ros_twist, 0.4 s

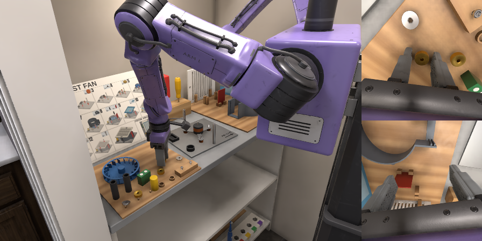R 432 -362 172, 0 0 -100, 0 100 0, 94. L 450 151 24, 1 0 -100, -39 92 0, 36. Base. Camera -16 702 522, 51 -74 -44, -84 -55 -5

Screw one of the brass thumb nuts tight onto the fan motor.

right_twist: {linear: {x: 0.000, y: 0.000, z: 0.000}, angular: {x: 0.00, y: 0.00, z: 0.00}}
right_gripper: {position: 0.094}
left_twist: {linear: {x: 0.000, y: 0.000, z: 0.000}, angular: {x: 0.00, y: 0.00, z: 0.00}}
left_gripper: {position: 0.000}
cmd_vel: {linear: {x: 0.000, y: 0.000}, angular: {z: 0.000}}
